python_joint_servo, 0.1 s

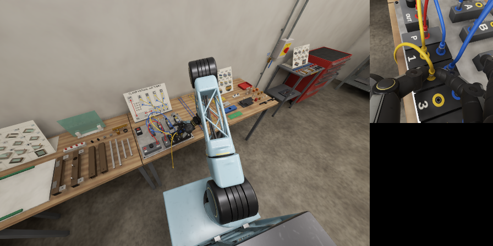R joints 5 57 -12 110 78 57 -74, 656 45 941, 10 71 -69, 99 -15 -1, 6, tips 0 -15 175, 30 95 176, 0 14 177, -30 94 177. Torso joints 687. Base. Head -17 49. Camera 14 180 1836, 63 -20 -75, -30 -96 0
arm.servo_j([0.094, 0.992, -0.201, 1.928, 1.364, 1.003, -1.298])
arm.gripper.move(0.006)
arm.move_thumb(0.000, -0.015, 0.175)
arm.move_index(0.030, 0.095, 0.176)
arm.move_middle(0.000, 0.014, 0.177)
arm.move_ring(-0.030, 0.094, 0.177)
torso.move(0.687)
base.move(0.000, 0.000, 0.000)
head.move(-0.301, 0.850)

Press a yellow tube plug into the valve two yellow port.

arm.servo_j([0.095, 1.007, -0.197, 1.920, 1.370, 0.996, -1.303])
arm.gripper.move(0.000)
arm.move_thumb(0.000, 0.005, 0.165)
arm.move_middle(0.000, -0.021, 0.157)
head.move(-0.298, 0.850)
